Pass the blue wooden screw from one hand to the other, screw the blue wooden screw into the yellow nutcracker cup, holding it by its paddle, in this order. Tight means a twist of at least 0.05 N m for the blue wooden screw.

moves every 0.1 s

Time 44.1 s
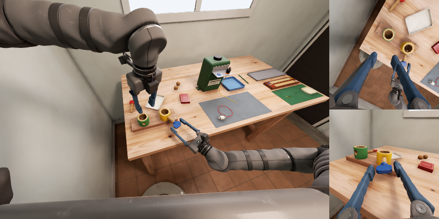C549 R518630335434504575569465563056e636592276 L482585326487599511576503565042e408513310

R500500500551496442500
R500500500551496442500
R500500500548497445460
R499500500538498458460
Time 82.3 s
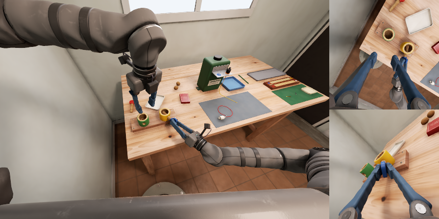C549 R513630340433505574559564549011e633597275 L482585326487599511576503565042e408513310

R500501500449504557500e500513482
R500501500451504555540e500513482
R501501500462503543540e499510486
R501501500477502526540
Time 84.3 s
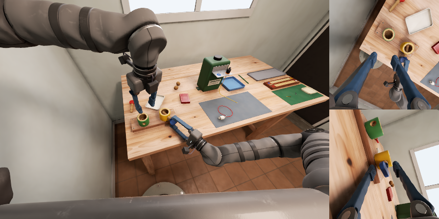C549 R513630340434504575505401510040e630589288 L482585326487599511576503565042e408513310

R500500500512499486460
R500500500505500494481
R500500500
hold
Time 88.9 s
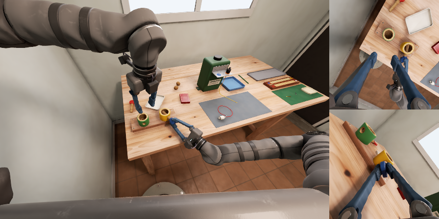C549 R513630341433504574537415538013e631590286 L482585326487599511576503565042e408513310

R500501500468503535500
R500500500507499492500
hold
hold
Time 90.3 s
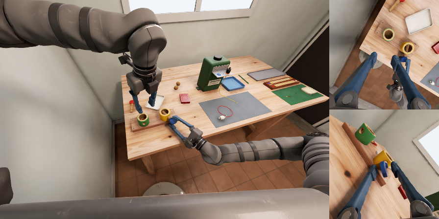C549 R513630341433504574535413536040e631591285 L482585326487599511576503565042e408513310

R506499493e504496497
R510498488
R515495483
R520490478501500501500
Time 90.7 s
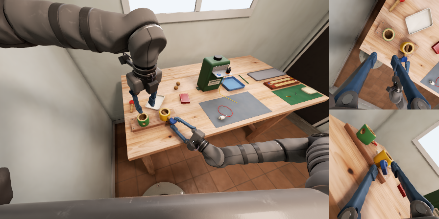C549 R516629337433504574535413536040e634589283 L482585326487599511576503565042e408513310

R522482476503500502500
R523472475505500504500
R520465477506500505500
R518463481506500505500
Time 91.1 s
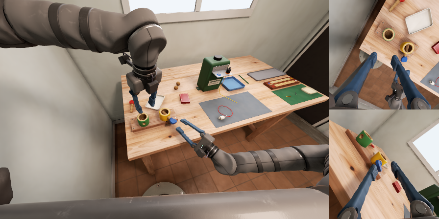C549 R523622329433499574537413533040e640584275 L482585326487599511576503565042e408513310

R514467485505500505500
R510475490504500504500
R506484493
hold
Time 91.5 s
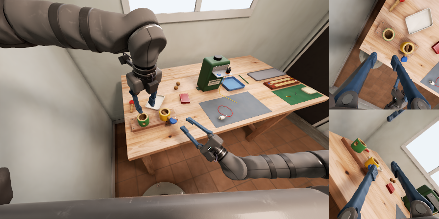C549 R527612325434493574541413529040e644579269 L482585326487599511576503565042e408513310

hold
hold
hold
hold
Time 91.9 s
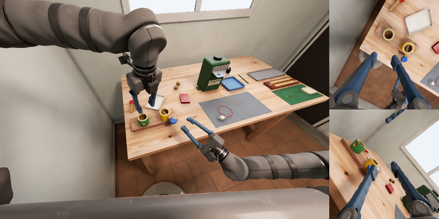C549 R527612325434492574542414528040e645579269 L482585326487599511576503565042e408513310

hold
hold
hold
hold
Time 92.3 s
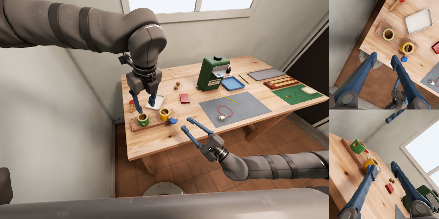C549 R527612325434492574542413528040e645579269 L482585326487599511576503565042e408513310

done
